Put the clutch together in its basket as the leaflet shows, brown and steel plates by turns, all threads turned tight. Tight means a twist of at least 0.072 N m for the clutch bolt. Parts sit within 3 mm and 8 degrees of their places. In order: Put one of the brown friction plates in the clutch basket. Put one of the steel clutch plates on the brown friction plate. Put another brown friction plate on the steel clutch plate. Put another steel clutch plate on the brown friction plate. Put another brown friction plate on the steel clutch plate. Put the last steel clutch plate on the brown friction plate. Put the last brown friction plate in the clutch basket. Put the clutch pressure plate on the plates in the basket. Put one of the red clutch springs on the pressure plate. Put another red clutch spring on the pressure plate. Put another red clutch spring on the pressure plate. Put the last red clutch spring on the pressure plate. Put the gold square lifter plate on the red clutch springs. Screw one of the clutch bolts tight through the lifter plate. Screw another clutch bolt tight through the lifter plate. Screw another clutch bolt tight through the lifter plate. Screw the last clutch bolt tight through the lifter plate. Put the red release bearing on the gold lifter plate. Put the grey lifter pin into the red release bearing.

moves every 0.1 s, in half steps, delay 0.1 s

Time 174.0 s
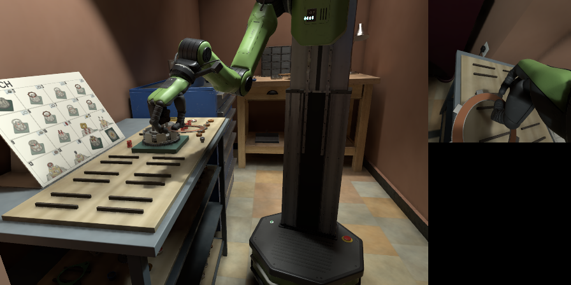C518 R470550407495600495433493426005t518532607i519560608m506544566r490541559e518529492

hold
R500500503
hold
hold
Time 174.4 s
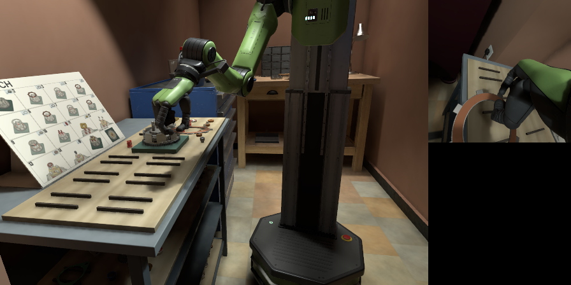C518 R472551405494600495434492425005t518532607i519560608m506544566r490541559e519529490

hold
R485500523500508500500
R470500549501516502500
R457500573503524500500
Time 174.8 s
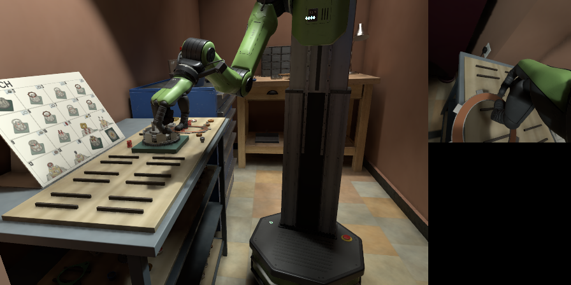C518 R470551409494600495431492428005t518532607i519560608m506544566r490541559e518530491

R449500585503530500500
R447500589503534500500
R447500589503536500500
R450500587503536500500
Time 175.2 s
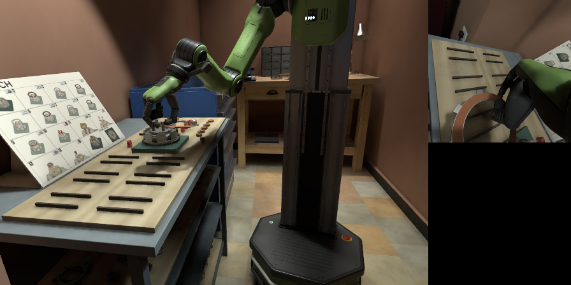C518 R460551427493600498417493445005t518532607i519560608m506544566r490541559e511531504

R452500583503536500500
R457500579504534499500
R461500575504534499500
R463500571503536500500
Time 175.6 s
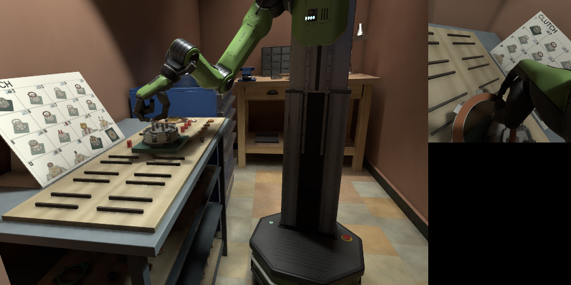C518 R450551445493600502405494469005t518532607i519560608m506544566r490541559e504529516

R466498568503536500500
R469498566503536500500
R472498563503536500500
R475500560504534499500
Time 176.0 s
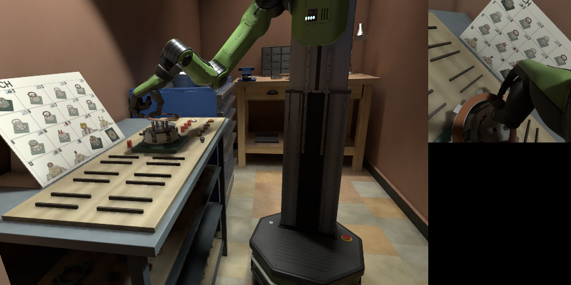C518 R443551459494600505400494496005t518532607i519560608m506544566r490541559e498525524

R478504555504532499500
R484510540503524500500
R489514527502516499500
R496510514
